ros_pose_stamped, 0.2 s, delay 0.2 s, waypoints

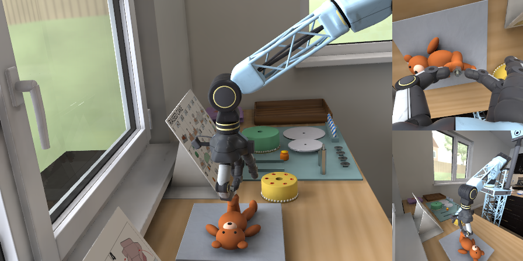R 698 554 888, 1 -3 -100, 13 -99 3, 30, tips 0 -28 158, 30 109 169, 0 25 159, -30 110 168. Camera 235 1447 1398, 51 -80 -31, -86 -51 -9
pose: {position: {x: 0.6976, y: 0.5540, z: 0.8880}, orientation: {x: 0.998, y: 0.066, z: 0.003, w: 0.017}}
gripper: {position: 0.0296}
thumb: {thumb_x: 0.0000, thumb_y: -0.0280, thumb_z: 0.1578}
index: {index_x: 0.0303, index_y: 0.1088, index_z: 0.1686}
middle: {middle_x: 0.0000, middle_y: 0.0249, middle_z: 0.1591}
ring: {ring_x: -0.0303, ring_y: 0.1095, ring_z: 0.1684}

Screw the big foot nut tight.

pose: {position: {x: 0.6974, y: 0.5533, z: 0.8884}, orientation: {x: 0.905, y: 0.426, z: 0.012, w: 0.015}}
thumb: {thumb_x: 0.0000, thumb_y: -0.0282, thumb_z: 0.1579}
index: {index_x: 0.0303, index_y: 0.1236, index_z: 0.1579}
middle: {middle_x: 0.0000, middle_y: 0.0253, middle_z: 0.1601}
ring: {ring_x: -0.0303, ring_y: 0.1229, ring_z: 0.1589}
